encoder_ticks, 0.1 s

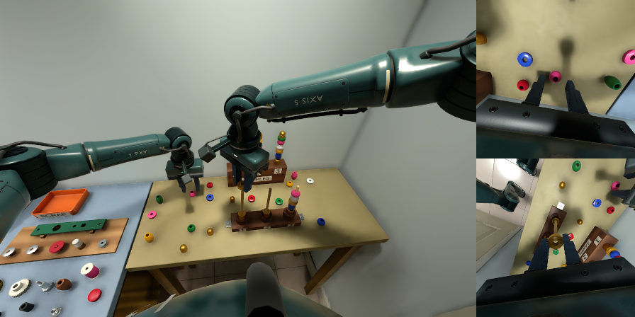R joints 112 6 -112 91 -67 71 -63, 423 31 977, 0 0 -100, 65 76 0, 26. L joints 75 40 -92 83 -100 77 -123, 515 222 824, 0 0 -100, -21 98 -1, 38. Torso joints 392. Base. Camera 113 9 1329, 75 8 -65, 11 -99 0
3320,2121,771,3089,1281,2856,1336,26,2900,2504,1005,2994,907,2925,645,38,392,0,0,2048

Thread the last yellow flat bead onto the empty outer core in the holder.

3302,2118,757,3092,1262,2837,1342,21,2891,2498,1002,2985,902,2915,643,39,392,0,0,2048
